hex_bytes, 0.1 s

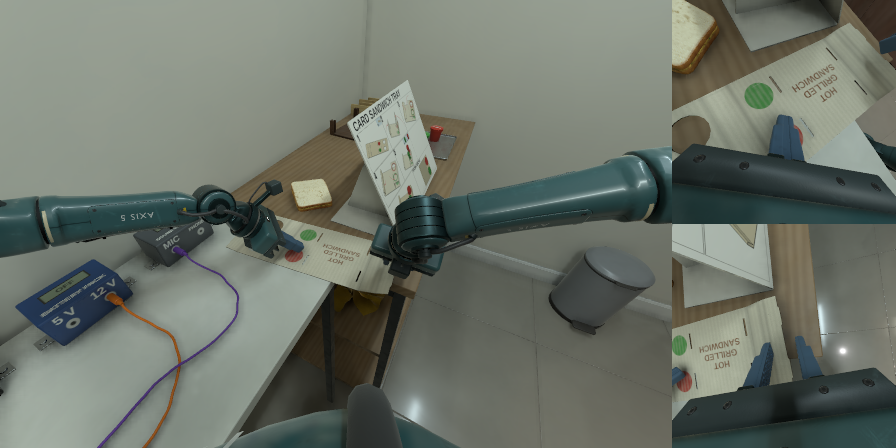R 124 403 359, 7 88 47, 92 12 -36, 32. L -89 428 433, 60 75 26, 40 0 -92, 0. Base. Head 6 40. Camera 445, 0 64 77, 100 0 0

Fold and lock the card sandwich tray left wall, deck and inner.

7E07E984784B7F7828B58800800800800800800FFF800800800800800
